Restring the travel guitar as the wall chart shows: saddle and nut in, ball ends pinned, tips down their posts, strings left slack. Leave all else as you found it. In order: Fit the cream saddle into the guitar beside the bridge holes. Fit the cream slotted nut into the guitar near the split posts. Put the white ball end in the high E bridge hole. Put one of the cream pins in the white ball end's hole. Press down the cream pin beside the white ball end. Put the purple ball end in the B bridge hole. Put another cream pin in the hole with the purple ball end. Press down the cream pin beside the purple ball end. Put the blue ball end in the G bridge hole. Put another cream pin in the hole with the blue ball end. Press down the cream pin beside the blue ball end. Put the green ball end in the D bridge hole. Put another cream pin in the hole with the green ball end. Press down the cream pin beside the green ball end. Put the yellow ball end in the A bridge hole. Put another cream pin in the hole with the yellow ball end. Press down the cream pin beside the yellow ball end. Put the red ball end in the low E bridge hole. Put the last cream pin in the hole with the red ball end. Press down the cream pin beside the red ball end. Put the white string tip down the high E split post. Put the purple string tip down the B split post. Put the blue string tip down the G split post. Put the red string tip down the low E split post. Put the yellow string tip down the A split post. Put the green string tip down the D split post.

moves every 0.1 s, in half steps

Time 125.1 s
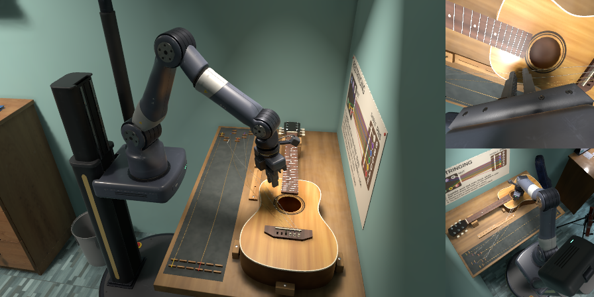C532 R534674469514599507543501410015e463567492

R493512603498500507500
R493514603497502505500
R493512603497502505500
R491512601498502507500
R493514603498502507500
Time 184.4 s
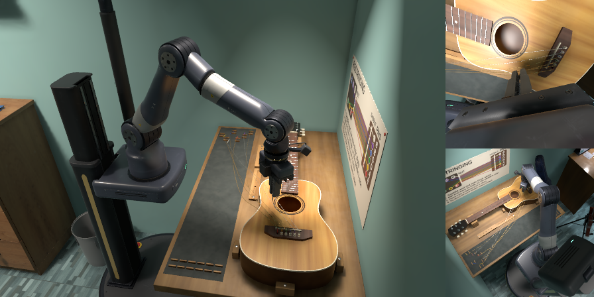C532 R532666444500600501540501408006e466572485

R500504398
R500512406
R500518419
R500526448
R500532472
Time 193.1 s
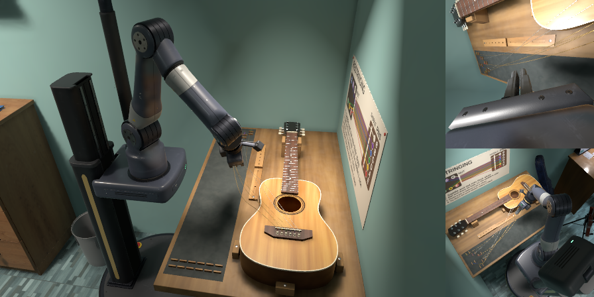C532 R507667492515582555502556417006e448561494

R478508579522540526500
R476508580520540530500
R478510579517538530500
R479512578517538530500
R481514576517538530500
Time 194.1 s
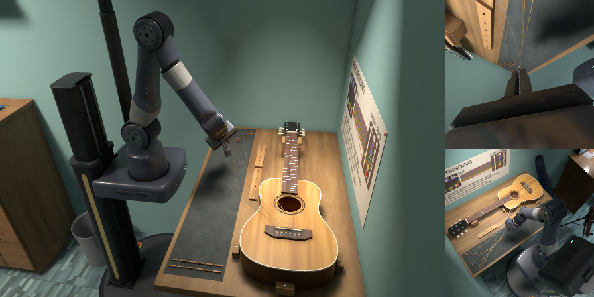C532 R496676536516573567419548467006e447559506

R482526572510538536500
R484526571510538536500
R484528571510538536500
R484530571507538536500
R484532568506536535500
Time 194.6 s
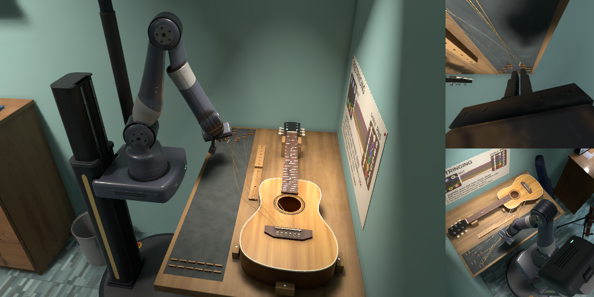C532 R492684556514573567401517503006e454561514

R485530563504532533500
R489522546502524524500
R493514529502516514500
R498506513502508506500
R500500503501502502500
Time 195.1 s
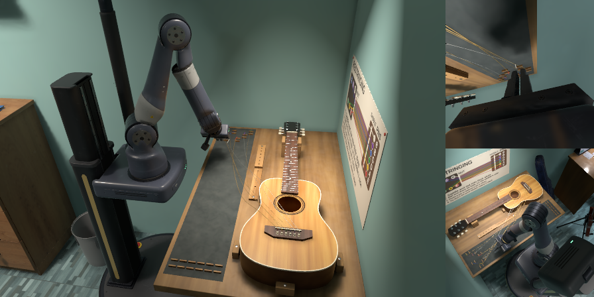C532 R490689566513574566402500520006e460563522

hold
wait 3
R500500497
hold
hold
hold
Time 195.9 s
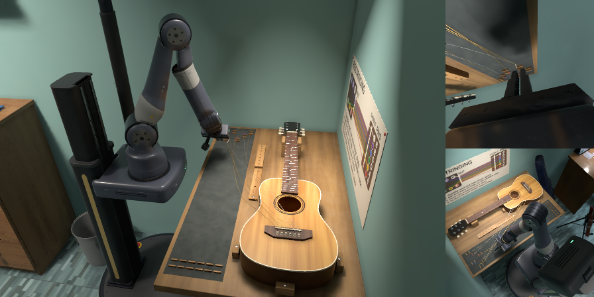C532 R490689566513574566402500520006e460563522

R501506504504504499500
R507514512510506499500
R514526522514512498500
R519532529516516497500
R517530523512516495500
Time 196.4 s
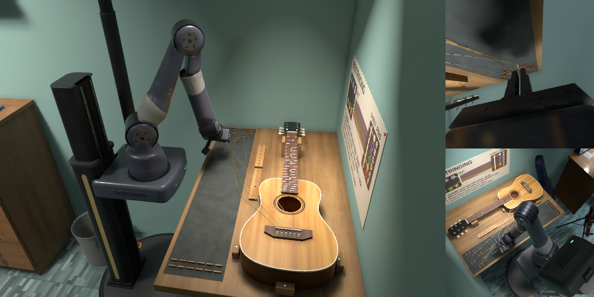C532 R492693569518569570404499526006e471570526

R512520514507512496500
R505510506503506497500
hold
hold
R500500506
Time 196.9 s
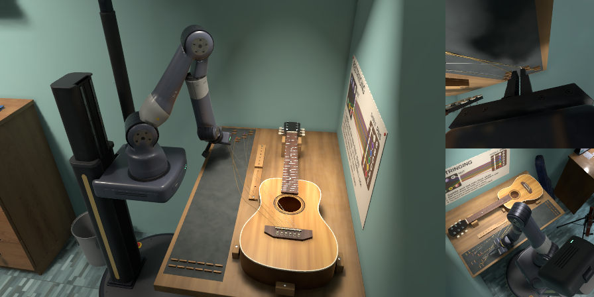C532 R494697573525565572406500533006e476574529

R504502515
R509504526
R510506533
R510508533
R510510531
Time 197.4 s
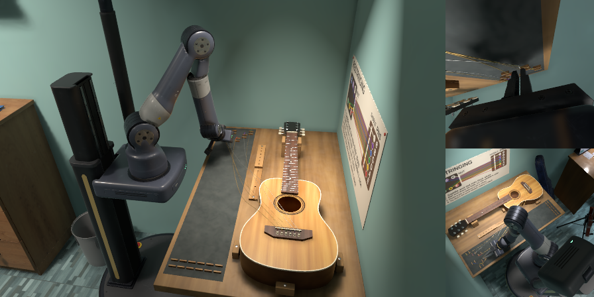C532 R497699580525565572406500533006e476576535

R507512520
R502514509
R501512502
R500508500
hold
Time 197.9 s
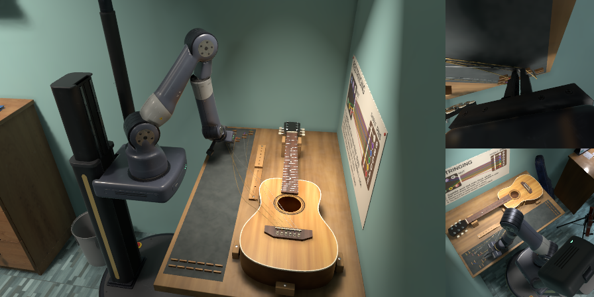C532 R498702583525565572406500533007e478579539

hold
R499502498500500500494
hold
hold
hold
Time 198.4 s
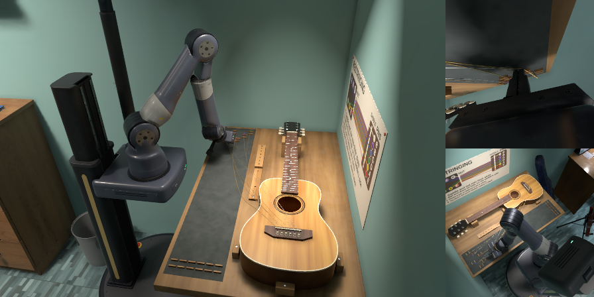C532 R498702583525564572406500533001e478579539

hold
hold
R499498496
R498496491
R497486487
R501474489500496500500
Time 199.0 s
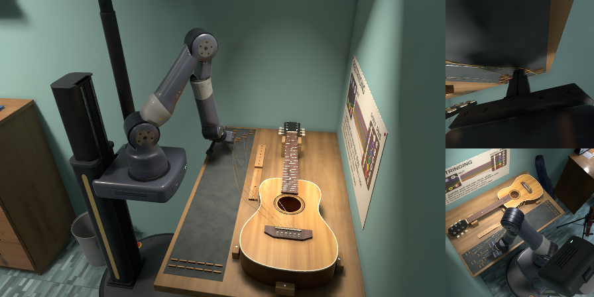C532 R498701582525565572406500533001e478578537

R514470491499484498500
R530472493498470494500
R546476493496458493500
R553480492494452492500
R558480491489448491500
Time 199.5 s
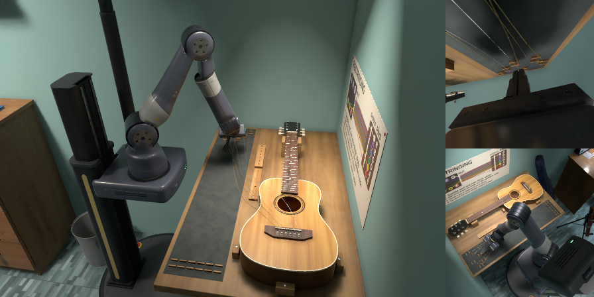C532 R506694580509566575400504508001e476575529

R556482492485448489500
R555482493484448487500
R555480493481450484500
R555478493477452482500
R551480496477454482500
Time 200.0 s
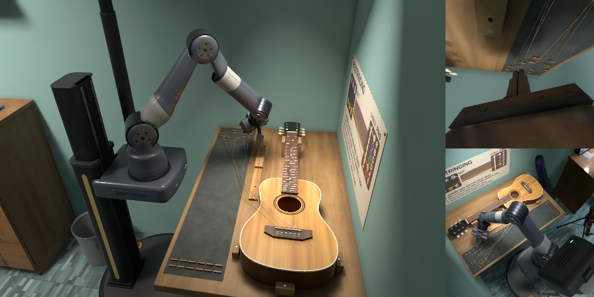C532 R523688578482579559412514455001e480578529

R550480497478458480500
R551478496475458477500
R547478497472460474500
R548478498471462472500
R548476498471462469500
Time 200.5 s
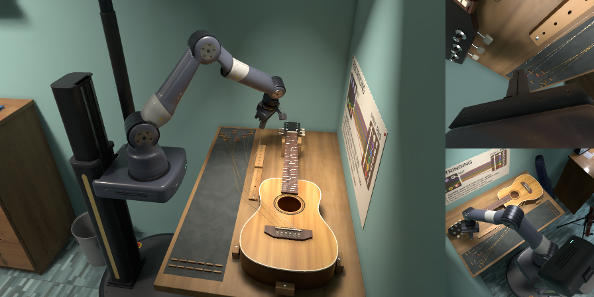C532 R537683578484594530440514421001e481580536

R546478498470464468500
R543478498472468466500
R543480498472470464500
R541480496472470461500
R540480498474472459500
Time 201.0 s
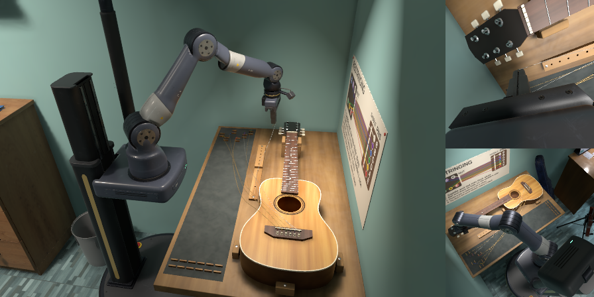C532 R549678578507600504468506405001e477579542

R539482496474474459500
R537484495474476457500
R537484495475476455500
R536486493478478458500
R540490492482482466500
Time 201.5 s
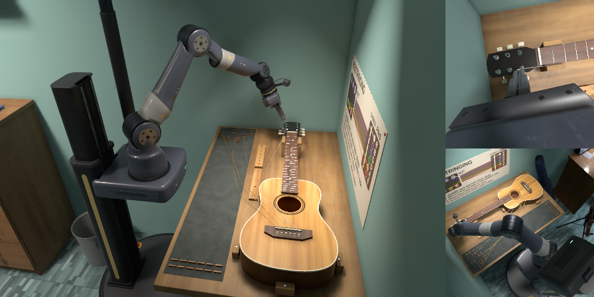C532 R561673577550585486493488401001e472577546

R543496492488488473500
R543506490493494485500
R541510486498498494500
R528510490
R512506493
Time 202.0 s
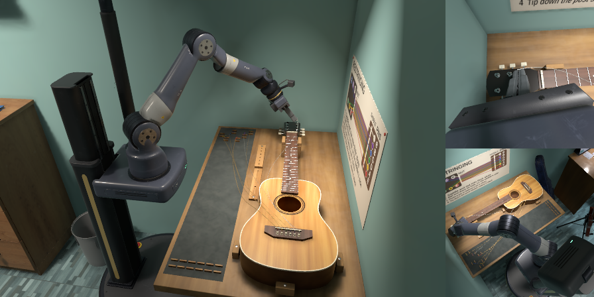C532 R573675575561578484497483402001e476581547

R503502495
hold
R499498498
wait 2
R496500498500498497500
R496502498
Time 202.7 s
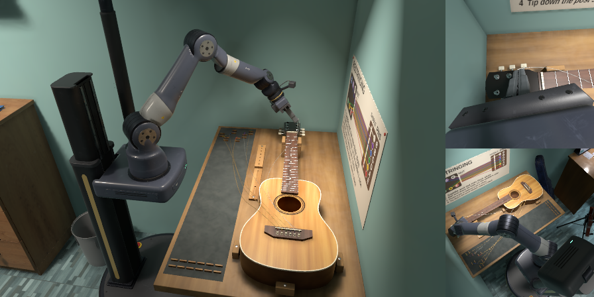C532 R573676574562577485497483402001e477582547

R496504498500498497500
R496506498500498497500
R497506497
R499506496
R499508496
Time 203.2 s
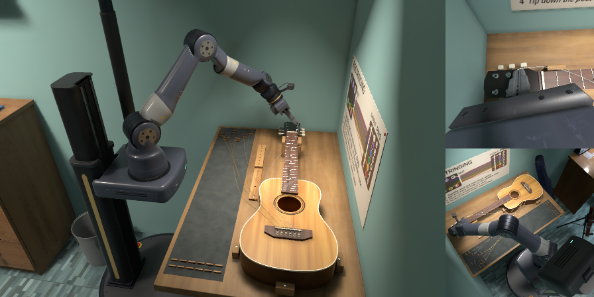C532 R573677574563576486498483401001e477582547

R497510497
R497512497
R497512497
R498514494
R498516494
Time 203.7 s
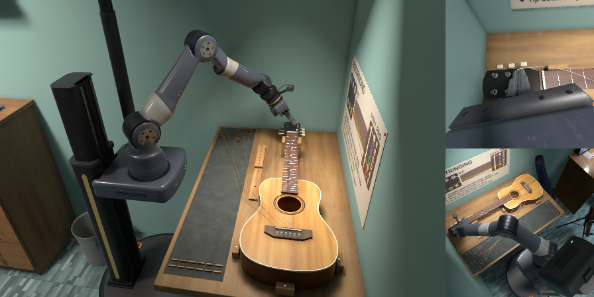C532 R573679574564575486498483401001e477582547

R498516494
hold
hold
R499498498500500500500
hold
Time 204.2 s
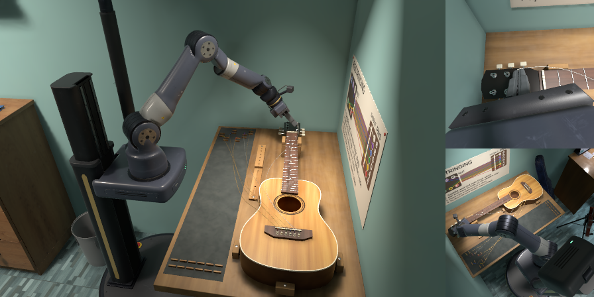C532 R573680573564575486498483401001e478583547

hold
hold
R499500498500500500510
R499500498500500500508
hold
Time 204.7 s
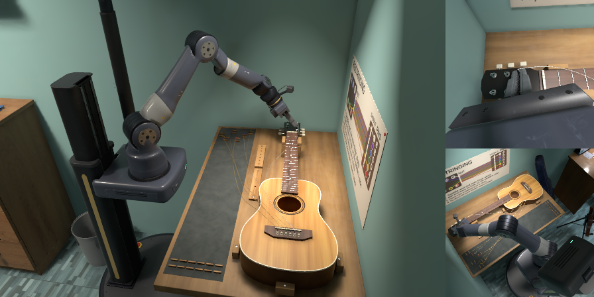C532 R573680574564575486498483402010e478583547

hold
R496496498
R493494498
R487486500501502502500
R479470502503502503500
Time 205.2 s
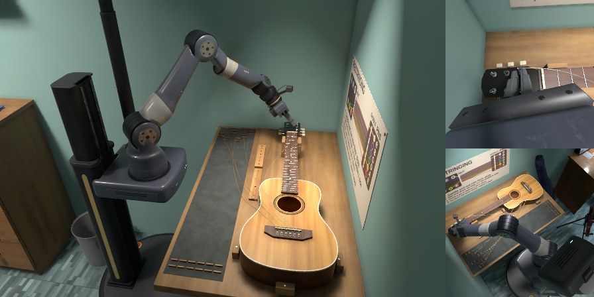C532 R572679573564575486498483401008e477582547

R473462505506506508500
R465474506513512518500
R462494508518518527500
R458508509524522532500
R455514509527526535500
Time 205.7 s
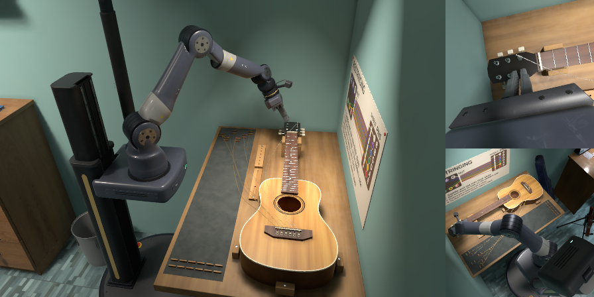C532 R562675576547588490487495401008e473578545

R455516509528528536500
R457518510530528535500
R458516509530528532500
R457516508530530532500
R457516508530530532500
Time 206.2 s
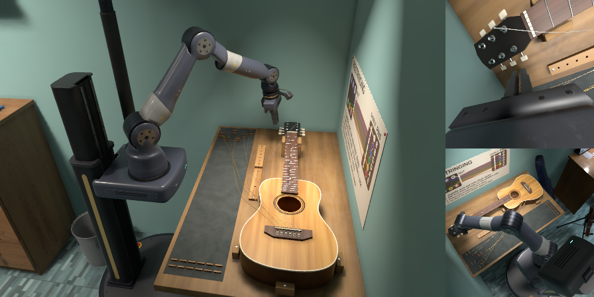C532 R551680579516598507459513410008e476578541

R457516508529532531500
R457518508529532528500
R458518509530534527500
R460516508529536525500
R458516506528536524500
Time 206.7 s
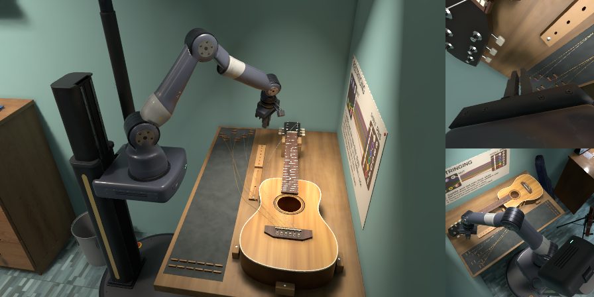C532 R541684581497595530432520430008e478579537

R458516506526536522500
R461516507525538521500
R460516505525540521500
R460516505527540519500
R460518505525540518500
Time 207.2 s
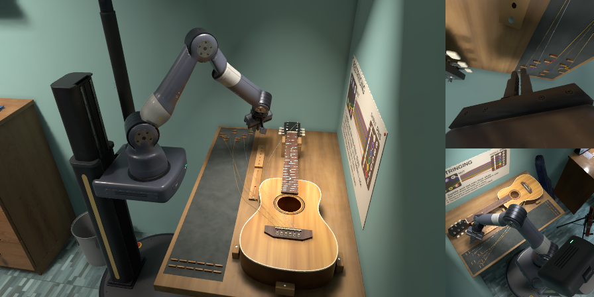C532 R529690584495582557406516469008e478577533

R460518505523542515500
R460516505520544514500
R461516507520544514500
R463518505519544513500
R466516503515538511500
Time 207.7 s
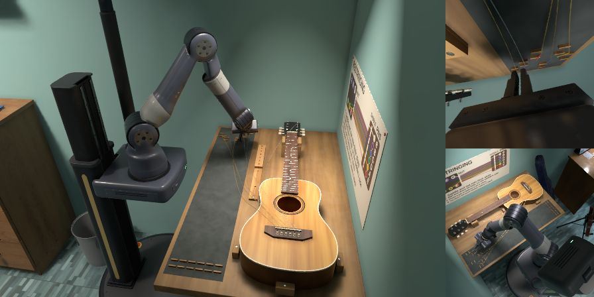C532 R518695586512569571401505512008e478577533

R477510501509526508500
R487506500505516503500
R494502500501508502500
R496500498501502502500
R499498498
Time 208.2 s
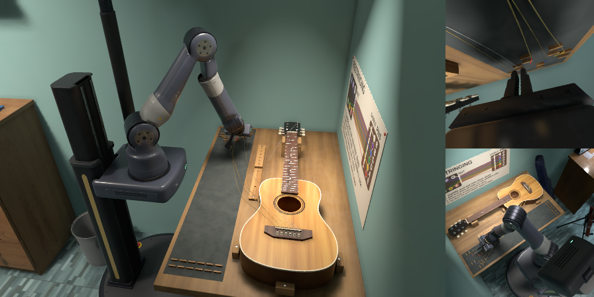C532 R515697586519567572403500526008e478577534

hold
R500498503
R501500510497500500500
R503504519496500501500
R506506529493500501500
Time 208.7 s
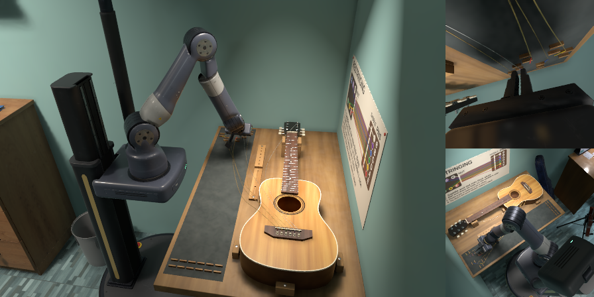C532 R515698589519568571403500526008e478578536

R508508535491500502500
R507510533493500504500
R505510522494502502500
R503508510
R500506503
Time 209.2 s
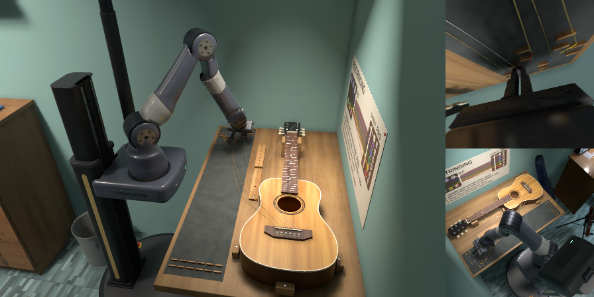C532 R517700596518573566404499527008e477580542

hold
hold
hold
R499498498500500500493
hold
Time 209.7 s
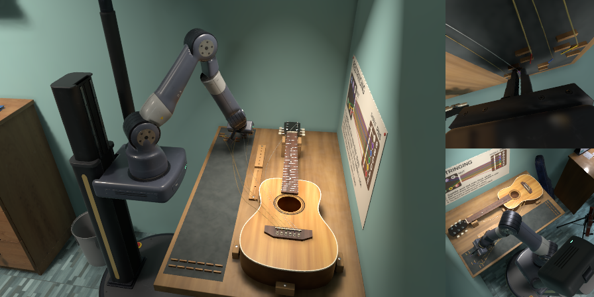C532 R517701596518573566404499527006e477580542

hold
hold
hold
hold
R499492498
R500484497502498499500
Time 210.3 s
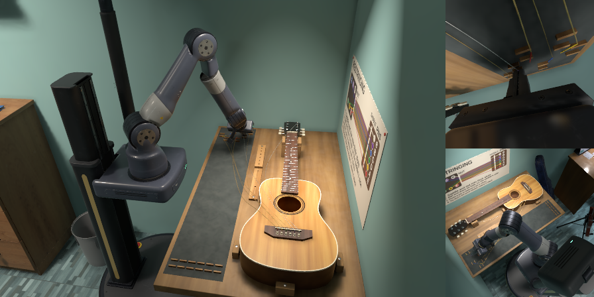C532 R517700596518573567404499526001e477580542

R502474496500496497500
R507468496496490495500
R519466495489480491500
R529468491484468484500
R535470489480462480500
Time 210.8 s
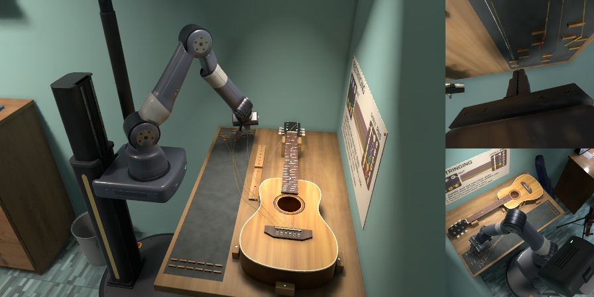C532 R523692595512577563401510507001e474576538

R538470486479458478500
R538472486478458477500
R539472488477460475500
R538474489477460475500
R536476490477460475500
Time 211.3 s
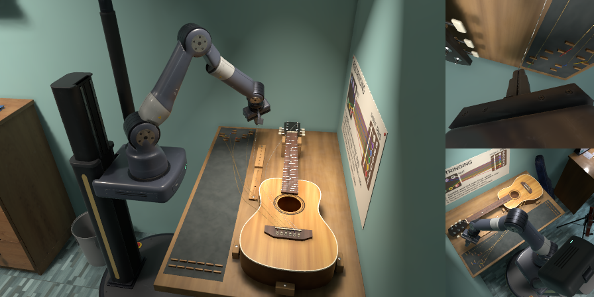C532 R534685592509587549411529465001e473574537

R536476490477460475500
R533476490477460475500
R533478490478460474500
R535480492477462472500
R533482490474464472500
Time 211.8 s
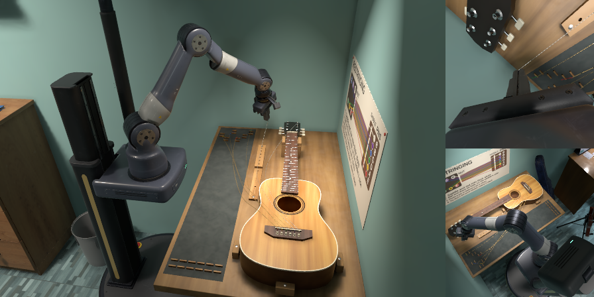C532 R544679590516593532440535429001e472575539

R532482491474464472500
R530484493477464472500
R532486491476464471500
R532486491474464472500
R530488493474464472500
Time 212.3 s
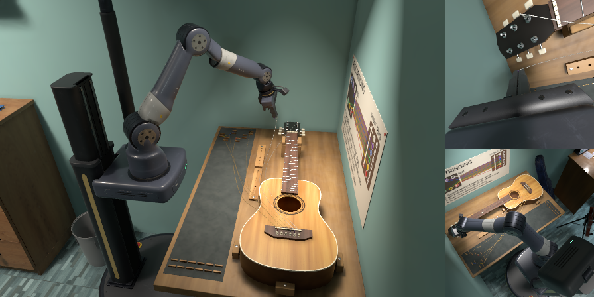C532 R553675588532593518478526406001e471575541

R530490493474466469500
R528490492474466469500
R528492492474466469500
R526494491474468469500
R528498490473468471500
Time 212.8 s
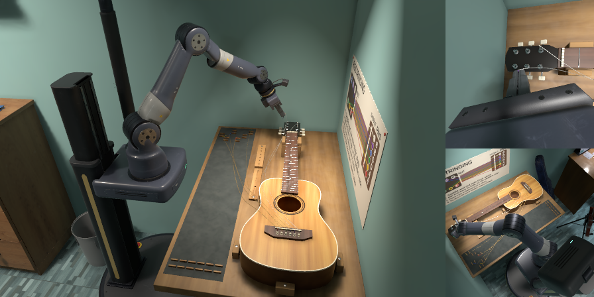C532 R561674586553584509514502401001e471575544

R531498490473470471500
R535502489479478476500
R539502488486484483500
R542506488492492491500
R537510488
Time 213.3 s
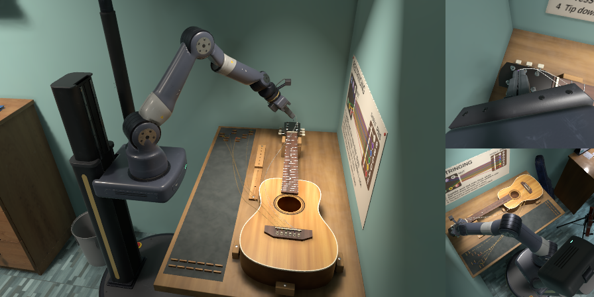C532 R571675584565576507529484406001e475579545

R526508491
R513506494
hold
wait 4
R497498497
hold
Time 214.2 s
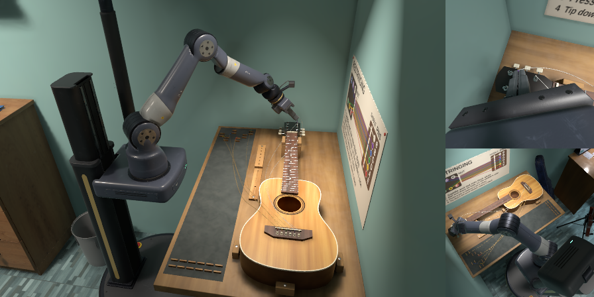C532 R575677582565576507529484405001e477581545

hold
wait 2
R499502498502498499500
R499506498502498496500
R499508496
R497508497
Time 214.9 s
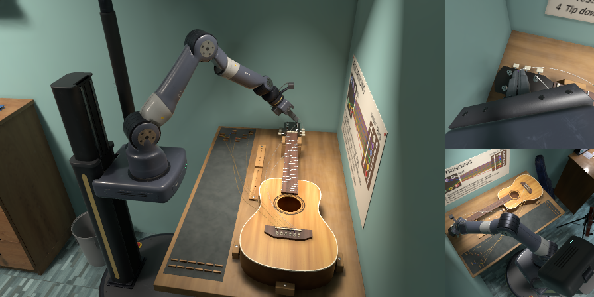C532 R575678582566574508529484406001e478581545

R497508497
R497510497
R499512496
R499512496
R499514496
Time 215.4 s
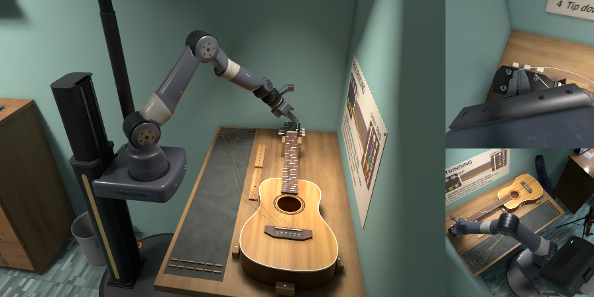C532 R575680582567574508529485406001e478582545

R499516496
R498516494
R497510497
hold
hold
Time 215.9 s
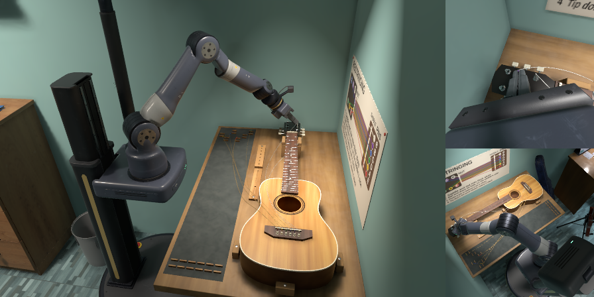C532 R575681582567574509529485406001e479583545

R499498498500500500500
hold
hold
hold
R499500498500500500510
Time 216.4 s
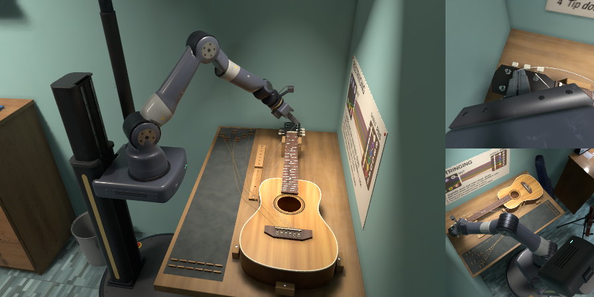C532 R575681582567574508529485406001e479583545

R499500498500500500508
hold
hold
R497496497
R492492496
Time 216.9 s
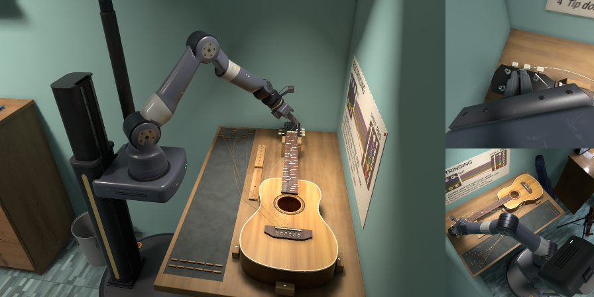C532 R575681581567574508529484406008e479583545

R486486496501500502500
R477472498501502504500
R470462499504506507500
R463472500510512518500
R457488502514518530500
